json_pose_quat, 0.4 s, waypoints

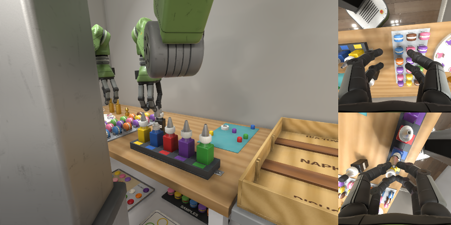R 333 -111 1031, 1 0 -100, -97 25 -1, 9, tips 18 -13 147, 18 12 146, -18 8 147, -18 -3 146. L 435 101 1046, 0 0 -100, 66 75 0, 52, tips 19 34 146, 18 -34 146, -18 -34 146, -18 34 146. Base. Camera -285 -227 1170, 96 8 -25, 7 -100 -4
{"right": {"position": [0.333, -0.111, 1.031], "rotation": [0.003, -0.610, 0.792, -0.005], "gripper": 0.009, "thumb": [0.018, -0.013, 0.147], "index": [0.018, 0.012, 0.146], "middle": [-0.018, 0.008, 0.147], "ring": [-0.018, -0.003, 0.146]}, "left": {"position": [0.435, 0.101, 1.046], "rotation": [0.001, 0.355, 0.935, -0.001], "gripper": 0.052, "thumb": [0.019, 0.034, 0.146], "index": [0.018, -0.034, 0.146], "middle": [-0.018, -0.034, 0.146], "ring": [-0.018, 0.034, 0.146]}, "base": [0.000, 0.000, 0.000]}

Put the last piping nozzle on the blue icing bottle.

{"right": {"position": [0.327, -0.106, 1.021], "rotation": [0.001, -0.607, 0.795, 0.002], "gripper": 0.000, "thumb": [0.018, -0.008, 0.144], "index": [0.018, 0.003, 0.143], "middle": [-0.018, -0.001, 0.143], "ring": [-0.018, 0.006, 0.142]}, "left": {"gripper": 0.053, "thumb": [0.019, 0.035, 0.146], "index": [0.018, -0.034, 0.147], "middle": [-0.018, -0.035, 0.147], "ring": [-0.018, 0.035, 0.146]}}
